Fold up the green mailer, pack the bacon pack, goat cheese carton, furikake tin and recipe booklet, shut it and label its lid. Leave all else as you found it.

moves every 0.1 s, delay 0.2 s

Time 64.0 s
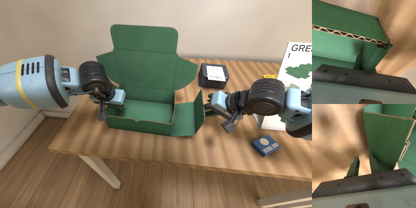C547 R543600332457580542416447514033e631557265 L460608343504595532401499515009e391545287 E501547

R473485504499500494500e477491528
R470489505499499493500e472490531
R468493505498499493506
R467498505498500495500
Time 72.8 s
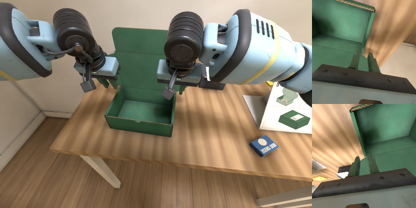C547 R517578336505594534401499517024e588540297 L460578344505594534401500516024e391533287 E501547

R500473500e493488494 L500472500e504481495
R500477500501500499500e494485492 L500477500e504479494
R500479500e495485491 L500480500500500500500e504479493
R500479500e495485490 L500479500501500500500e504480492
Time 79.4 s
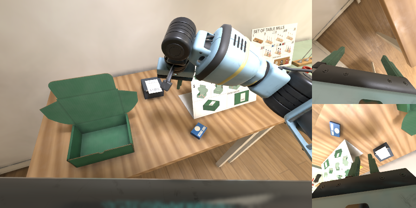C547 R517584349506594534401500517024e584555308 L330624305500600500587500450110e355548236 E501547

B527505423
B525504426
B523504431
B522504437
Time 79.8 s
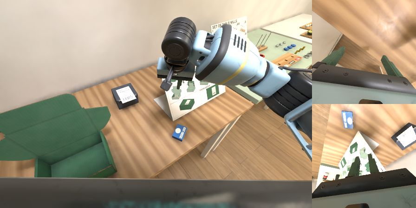C547 R517584349506594534401500517024e582555309 L331624305500600499587500450110e355548230 E501547

B520504444
B517504452
B513503460
B510502469
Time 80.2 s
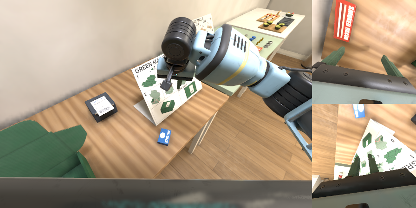C547 R517584349506594534401500517024e583555308 L331624305500600499587500450110e355548232 E501547

B507502478
B504501488
hold
hold
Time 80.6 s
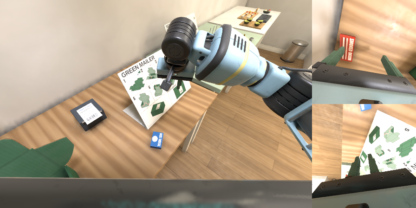C547 R517584349506594534401500517024e584555308 L330624305500600499587500450110e355548236 E501547

hold
hold
hold
L485501499
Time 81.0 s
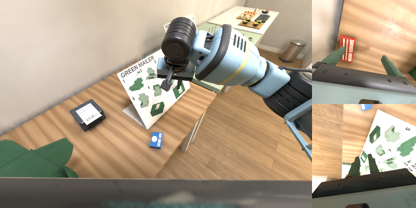C547 R517584349506594534401500517024e584555308 L330624305500600500587500450110e355548236 E501547

L470501497
L464502497500499500500
L467502498
L480501499
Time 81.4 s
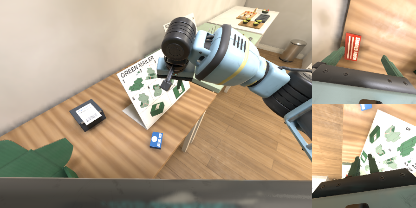C547 R517584349506594534401500517024e584555308 L322624304500600499587500451110e355549238 E501547

hold
hold
L500500499
hold
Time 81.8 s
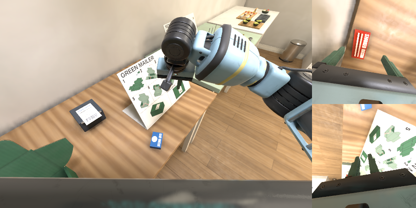C547 R517584349506594534401500517024e584555308 L315624304500600500587499451110e356551242 E501547

hold
L499500500
hold
hold
hold
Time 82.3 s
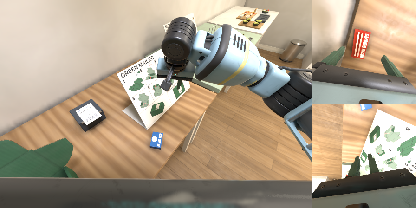C547 R517584349506594534401500517024e584555308 L315624304500600499587500451110e356551242 E501547

L500514498
L500529496501499500500
L501536497
L501534498
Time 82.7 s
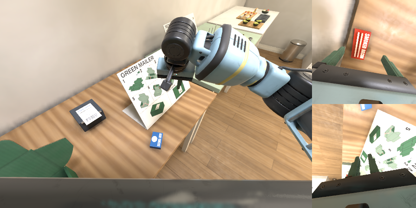C547 R517584349506594534401500517024e584555308 L315629303500600500587500451110e356551242 E501547

L500527499
L500519500
L500509500500500500500
hold
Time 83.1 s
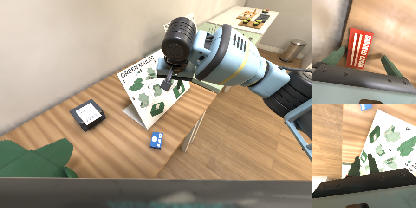C547 R517584349506594534401500517024e584555308 L315642302500600500588500452110e357556245 E501547

hold
L500500500500500500460
L500500500500500500460
L500500500500500500460
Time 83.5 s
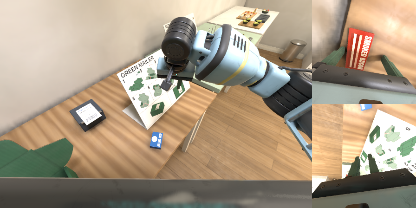C547 R517584349506594534401500517024e584555308 L315643302500600500588500452110e357557246 E501547

L500500500500500500462
hold
hold
hold
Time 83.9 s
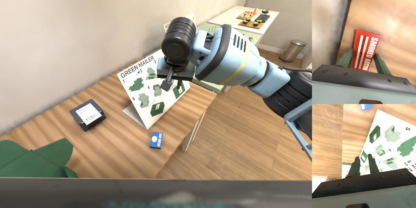C547 R517584349506594534401500517024e584555308 L315643302500600500588500452064e357557246 E501547

hold
R485500490e492491503 L500486500
R471500481e483481505 L500473500
R465499477e478475506 L499467500
R467500479e478476505 L500470500
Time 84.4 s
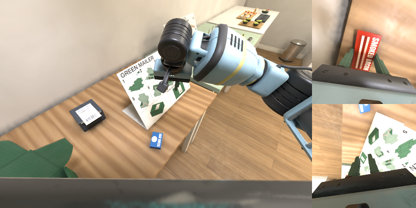C547 R513584346506594534401500517024e583554308 L315639302500600500588500452058e357556245 E501547

R480501487e486486503 L500481500
R494499496
hold
hold
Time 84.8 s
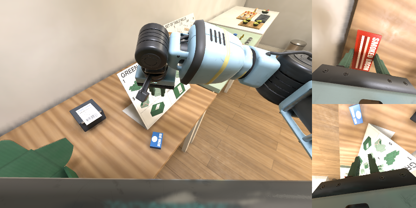C547 R502584339506594534401501517024e575545310 L315629302500600500588500452058e356551241 E501547

hold
B500498503
B501495509
B502492515
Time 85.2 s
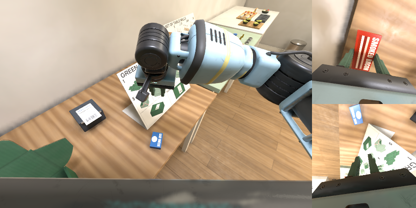C547 R502584339506594534401500517024e575545310 L315629302500600500588500452058e356551241 E501547

B503489521
B504486527
B506483532
B507480538
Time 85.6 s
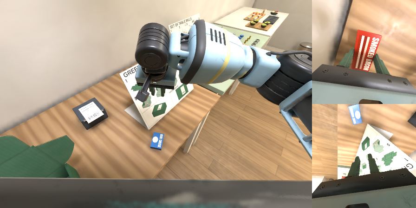C547 R502584339506594534401500517024e575545309 L315629302500600500588500452058e355551242 E501547

B507477543
B508475548
B509473552
B510470557
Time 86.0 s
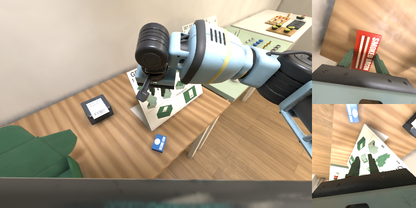C547 R502584339506594534401500517024e575545308 L315629302500600500588500452058e355551243 E501547

B510468561
B511467563
B512466566
B512464569
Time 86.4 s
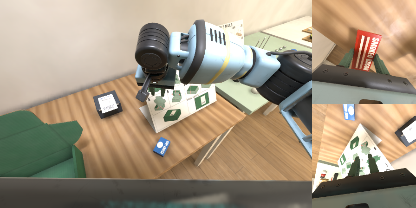C547 R502584339506594534401500517024e575545310 L315629302500600500588500452058e356551241 E501547

B513463571
B513462572
B513462573
B513462574
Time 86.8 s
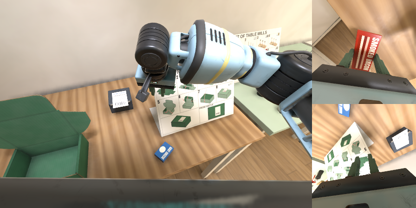C547 R502584339506594534401500517024e575545308 L315629302500600500588500452058e354551245 E501547

L500500500 B514462573
B513462573
B513463571
B513463570
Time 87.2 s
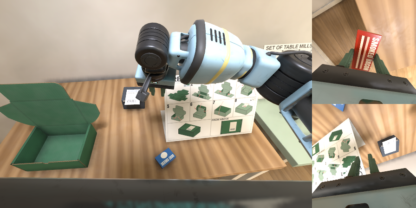C547 R502584339506594534401500517024e575545308 L315629302500600500588500452058e354551245 E501547

B512464568
B511466565
B511468562
B510470558
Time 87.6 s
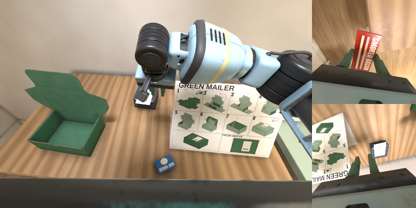C547 R502584339506594534401500517024e574545310 L315629302500600500588500452058e356551241 E501547

B509471555
B509474550
B508476545
B507479540
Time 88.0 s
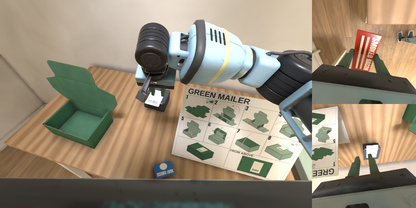C547 R502584339506594534401500517024e575545308 L315629302500600500588500452058e355551243 E501547

B505482535
B504485530
B504487524
B503490518
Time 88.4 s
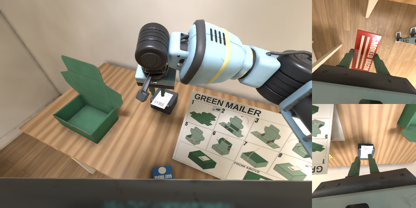C547 R502584339506594534401500517024e574545309 L315629302500600500588500452058e355551242 E501547

B502494511
B501497505
hold
hold
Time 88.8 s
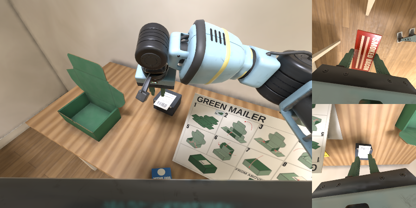C547 R502584339506594534401500517024e574545310 L315629302500600500588500452058e355551241 E501547

hold
hold
L518495507500513500500
L535491513500527500500
L541488516500532500500
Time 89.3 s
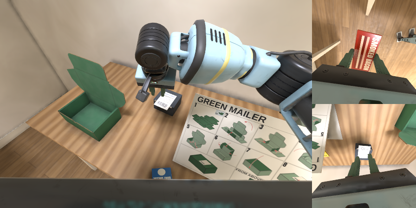C547 R502584339506594534401500517024e575545310 L315629302500600500588500452058e356551241 E501547

L541488516500532500500
L541489516500532500500
L541490516500532500500
L542489516500532499500
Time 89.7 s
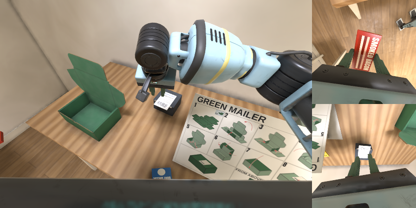C547 R502584339506594534401500517024e574545310 L331625309500600500559500419058e355549238 E501547

L541489515500532499500
L541489516500532500500
L541490516500532500500
L541490516500531499500
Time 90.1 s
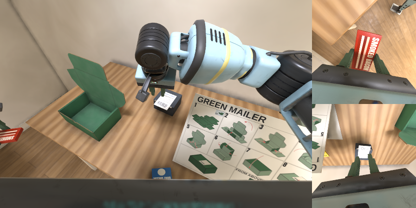C547 R502584339506594534401500517024e574545310 L347621315500600500520500402058e356549240 E501547

L541491516500531499500
L541493516500532500500
L541495516500532500500
L541496516500531500500e508503524
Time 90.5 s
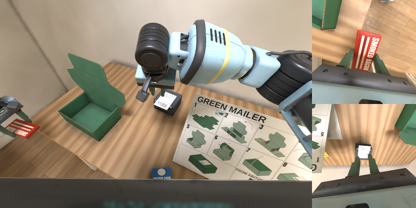C547 R502584339506594534401500517024e574545310 L367616323500600500466500406058e357552247 E501547

L540497515500531500500
L540498515500532500500
L541500515500532499500
L541499516500532499500
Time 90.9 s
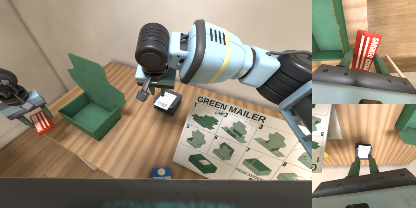C547 R502584340506594534401500517024e574545310 L385614330500600500426500433058e360554257 E501547

L541500516500532500500
L540500516500531500500
L540500516500531500500
L540500515501532500500
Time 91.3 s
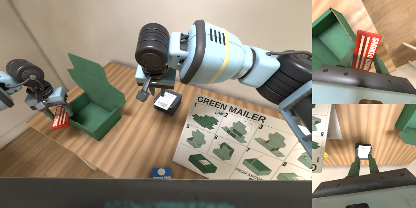C547 R502584340506594534401500517024e574545310 L401614336500600500405500470058e366557269 E501547

L541500515501532500500
L541499516500532500500
L538499515500529500500
L523500509500518500500
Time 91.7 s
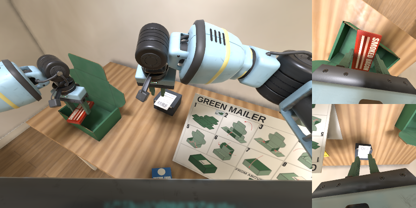C547 R502584340506594534401500517024e574545310 L418614343500600500402500517058e375559281 E501547

L508500503
hold
hold
L501516499500501500500
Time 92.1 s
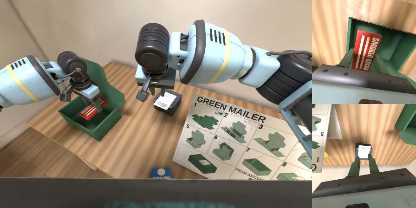C547 R502584340506594534401500517024e574545310 L431614348500600500413500550058e382560289 E501547

L503533499e502510500
L503540499500501500500
L501538501
L500538500
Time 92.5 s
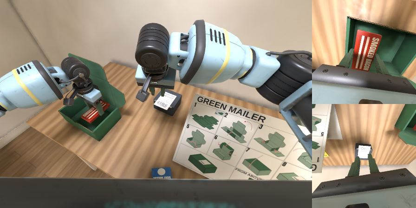C547 R502584340506594534401500517024e574545310 L431619348500600500414500550058e383563289 E501547

L500536499
L500528500
L500519500
L500509500
